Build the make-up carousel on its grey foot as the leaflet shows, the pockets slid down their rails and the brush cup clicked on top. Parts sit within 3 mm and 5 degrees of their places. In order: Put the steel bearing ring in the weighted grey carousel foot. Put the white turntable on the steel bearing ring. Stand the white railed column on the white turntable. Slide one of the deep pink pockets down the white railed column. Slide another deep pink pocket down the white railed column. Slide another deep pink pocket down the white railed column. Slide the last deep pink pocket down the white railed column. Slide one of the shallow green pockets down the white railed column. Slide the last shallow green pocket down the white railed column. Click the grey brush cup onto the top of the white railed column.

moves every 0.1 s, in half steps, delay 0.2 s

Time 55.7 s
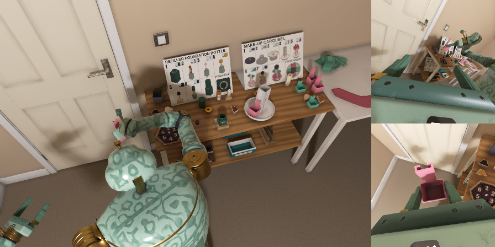C553 R394770437450577541563500578055e473765450 L328768351535506593590469468110e360791255

R436468440499470503500
R454476458499478503500
R478486478499488503500
hold
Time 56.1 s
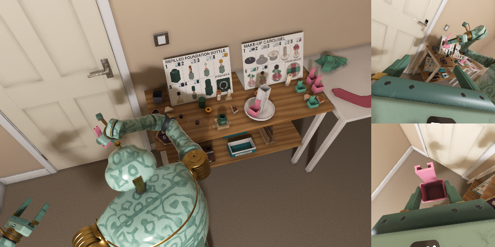C553 R381764425443577529546500589055e459763445 L328768351535506593590469468110e360791256

hold
R500500500500500500500
hold
B500498499
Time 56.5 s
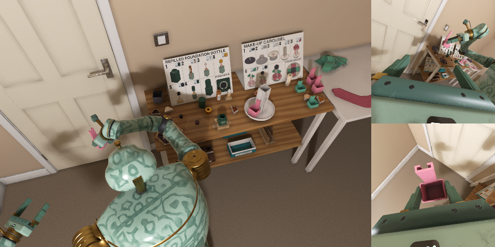C553 R379763424441576527543501590055e458764444 L329768351535506593590469468110e360791255

B499493498
B498487496
B497482494
B495477492
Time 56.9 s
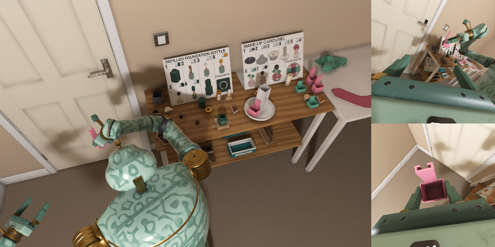C553 R381763425442577528543500590055e461764445 L330768352536506593589469468110e362791258

B494472490
B494467489
B493462487
B492457485
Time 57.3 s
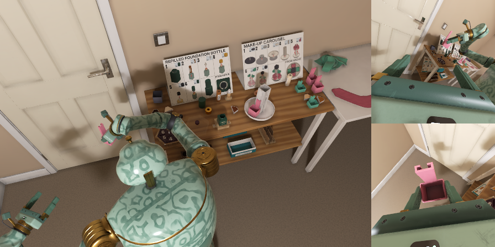C553 R393763432442576529545500589055e475764451 L340768360538506592589469465110e370791266

B491453484
B490449483
B489446482
B489443481
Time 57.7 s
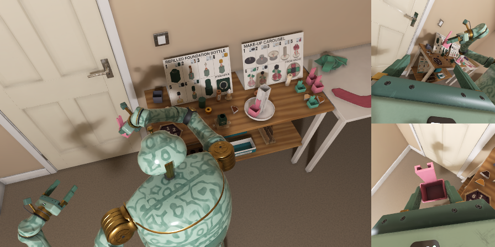C553 R415763443444576532549500587055e498764459 L359768375542506590587469462110e386791279

R502498499 B489440480
B488437479
B487436478
B487434477
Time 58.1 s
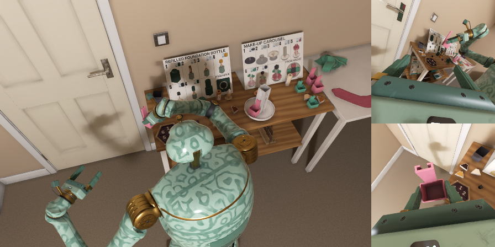C553 R448763459446576535555500584055e529764469 L388768394548506588584469456110e406791296

B487433477
B486432477
B486431477
B487432477
